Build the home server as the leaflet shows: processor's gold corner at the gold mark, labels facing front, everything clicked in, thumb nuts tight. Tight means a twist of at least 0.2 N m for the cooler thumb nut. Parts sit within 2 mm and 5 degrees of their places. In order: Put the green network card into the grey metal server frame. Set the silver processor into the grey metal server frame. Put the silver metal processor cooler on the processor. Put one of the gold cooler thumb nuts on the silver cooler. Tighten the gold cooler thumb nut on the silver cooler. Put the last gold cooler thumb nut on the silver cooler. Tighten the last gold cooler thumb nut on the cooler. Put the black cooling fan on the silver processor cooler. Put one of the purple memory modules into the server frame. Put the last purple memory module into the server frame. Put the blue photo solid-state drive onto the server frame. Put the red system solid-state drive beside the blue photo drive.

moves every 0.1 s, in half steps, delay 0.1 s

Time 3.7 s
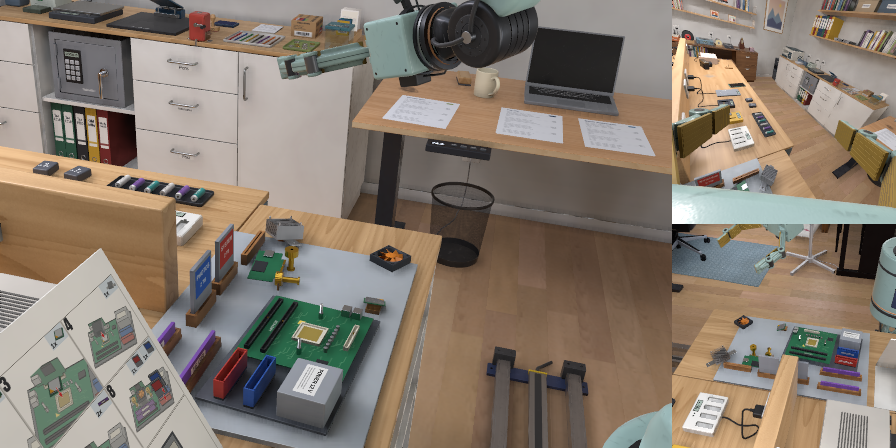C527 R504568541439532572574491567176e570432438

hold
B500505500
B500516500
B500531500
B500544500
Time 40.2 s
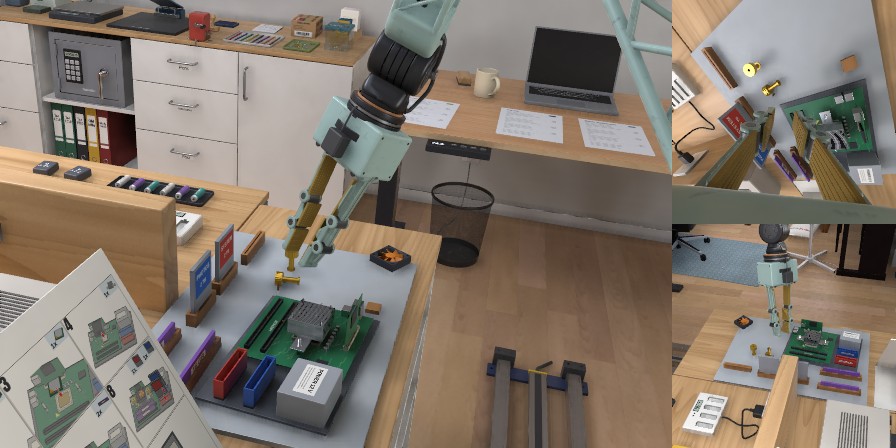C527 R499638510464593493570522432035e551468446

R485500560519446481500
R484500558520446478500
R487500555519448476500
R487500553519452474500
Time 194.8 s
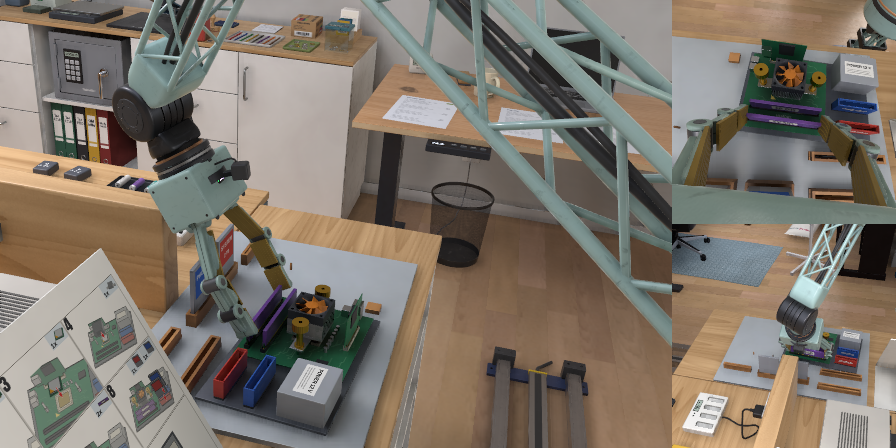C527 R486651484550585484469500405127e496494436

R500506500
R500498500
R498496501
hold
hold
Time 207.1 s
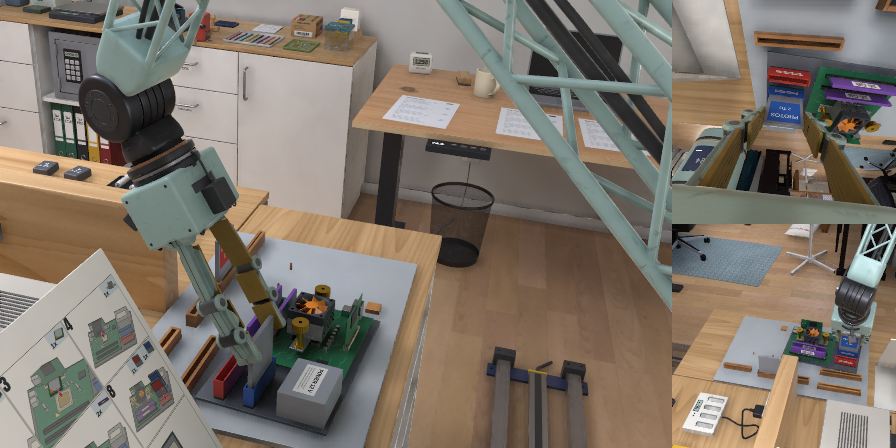C527 R486638447549586484531500595069e496470413

R499496498
hold
hold
R499496498498500501512
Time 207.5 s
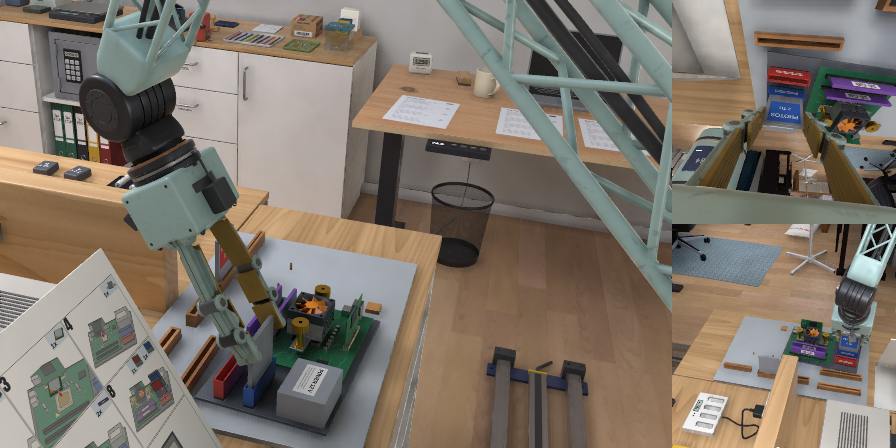C527 R486638447549586484531500595069e496469413

hold
hold
R500500500500500500500
hold
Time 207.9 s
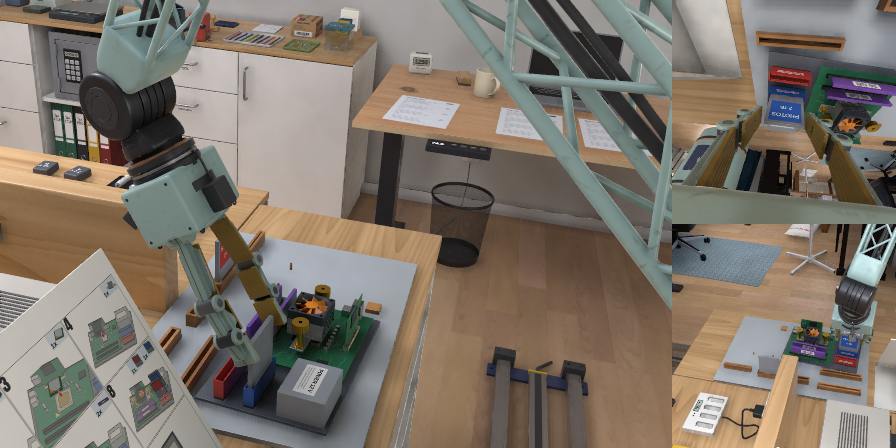C527 R486637446549586484531500595081e496469413

R500500500
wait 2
R494472502
R487446506501500502500
R487436511498502511500
R492448513492504520500
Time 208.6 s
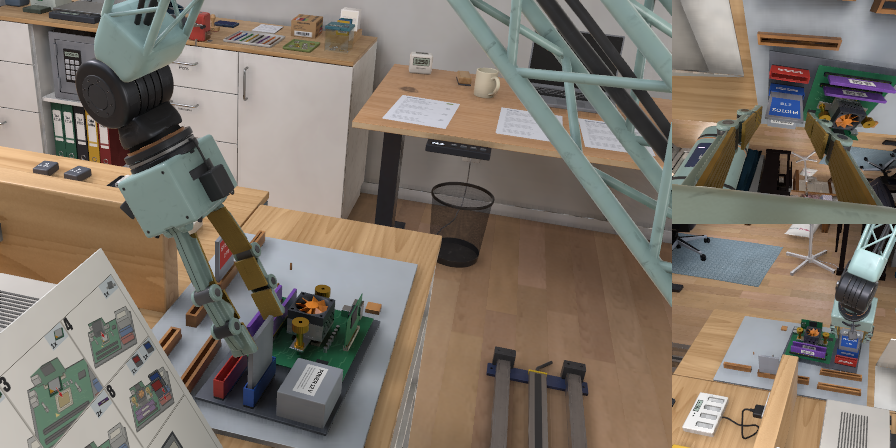C527 R485630447547587484531500595081e500464410

R496460525486506528500
R495472534487508534500
R493490547486510539500
R491500554489510540500
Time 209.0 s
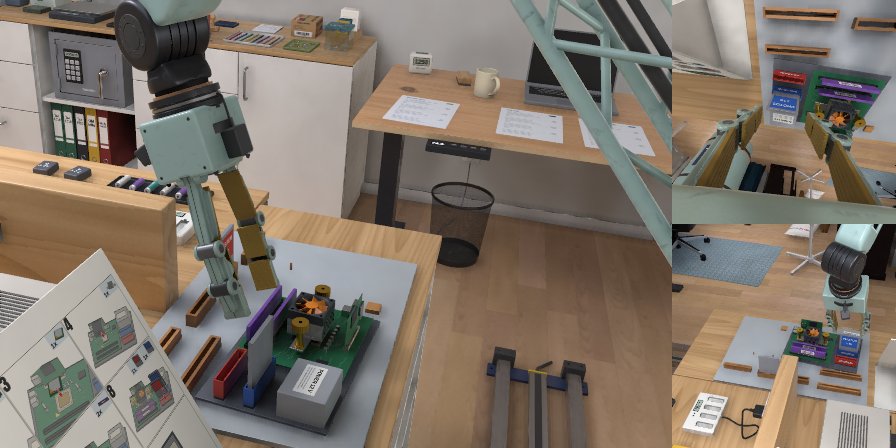C527 R483623453528593476533514593081e514457415

R489506561493508541500
R490506563495508540500
R489506565499508540500
R489508572504506541500
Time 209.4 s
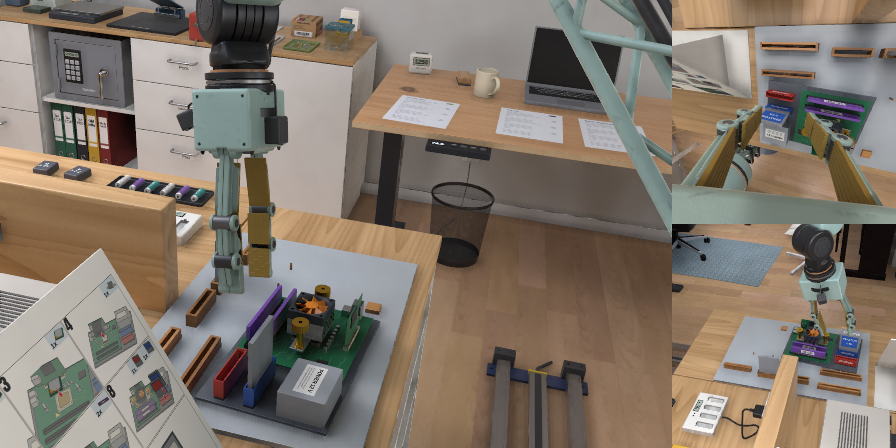C527 R481624465501595470532528590081e526457424

R490506574508506542500
R489506578513506542500
R490506580516506541500
R489506584522506539500
